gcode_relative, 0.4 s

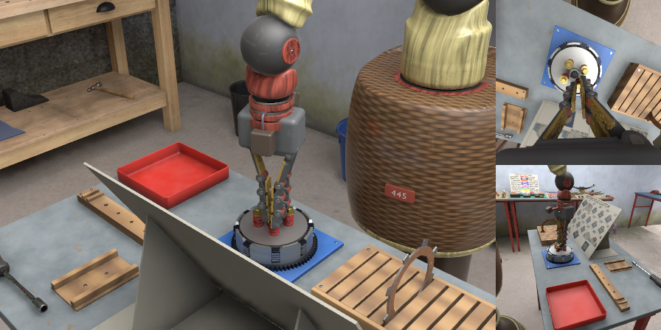R 495 -101 94, -2 -1 -100, -23 97 0, 7. Camera 1154 331 620, -71 -51 -49, -57 82 -3

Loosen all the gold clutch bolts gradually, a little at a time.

G91 G1 X1.4 Y0.4 Z6.4 A1.0 B-0.4 C46.2 S0.2
